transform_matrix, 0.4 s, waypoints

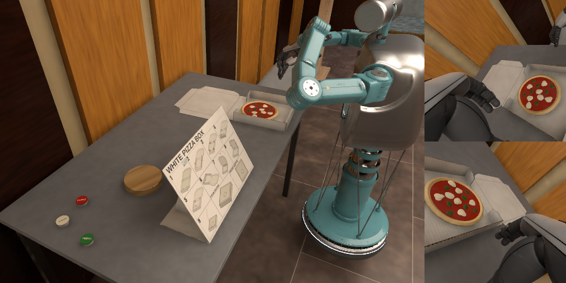R 453 -219 133, 0 0 -100, 90 43 0, 96, tips 15 -12 123, 22 106 124, 4 106 126. L 403 151 332, 0 0 -100, -91 42 0, 59, tips 15 -9 125, 21 -83 126, 4 -84 125. Base. Camera 190 1436 885, 33 -74 -59, -92 -40 -2
right matrix: -0.426 0.905 0.003 0.453 0.905 0.426 0.000 -0.219 -0.002 0.003 -1.000 0.133; gripper: 0.096; thumb: 0.015 -0.012 0.123; index: 0.022 0.106 0.124; middle: 0.004 0.106 0.126
left matrix: -0.418 -0.908 0.002 0.403 -0.908 0.418 -0.001 0.151 0.000 -0.002 -1.000 0.332; gripper: 0.059; thumb: 0.015 -0.009 0.125; index: 0.021 -0.083 0.126; middle: 0.004 -0.084 0.125
base: 0.000 0.000 0.000

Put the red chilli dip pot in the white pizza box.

right thumb: 0.015 -0.013 0.123; index: 0.022 0.106 0.125
left matrix: -0.418 -0.908 0.002 0.402 -0.908 0.418 -0.001 0.150 0.000 -0.002 -1.000 0.333; gripper: 0.063; thumb: 0.015 -0.008 0.125; index: 0.021 -0.086 0.126; middle: 0.003 -0.086 0.125
base: 0.000 0.001 0.000
